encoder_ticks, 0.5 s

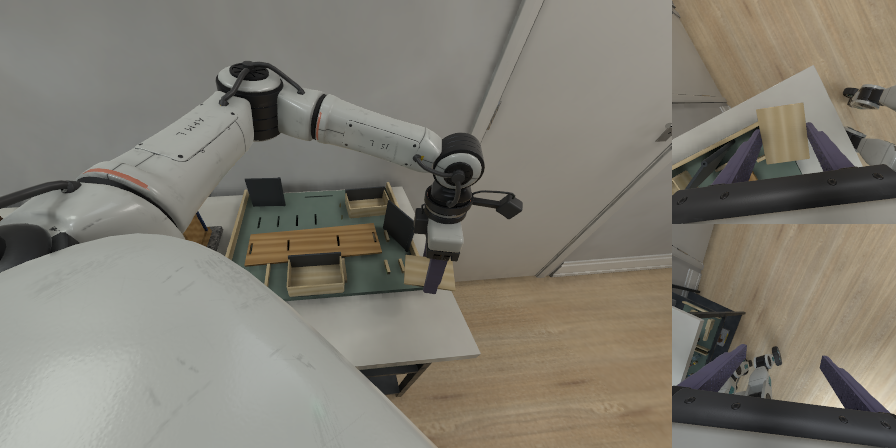R joints 121 80 -90 117 -71 114 -114, 330 -381 1120, 0 0 -100, -42 -91 0, 128. L joints 96 33 -103 98 -87 73 4, 482 112 927, 6 -10 -99, -87 -49 -1, 75. Torso joints 390. Base. Head 43 45. Camera 130 55 1361, 52 48 -71, 68 -73 0
3420,2961,1023,3377,1245,3346,748,128,3137,2428,877,3168,1053,2877,2089,75,390,0,0,2048,2537,2559

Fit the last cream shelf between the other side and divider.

3422,2960,1024,3376,1247,3348,749,128,3211,2683,837,3375,1064,2953,2084,65,388,0,0,2048,2536,2559
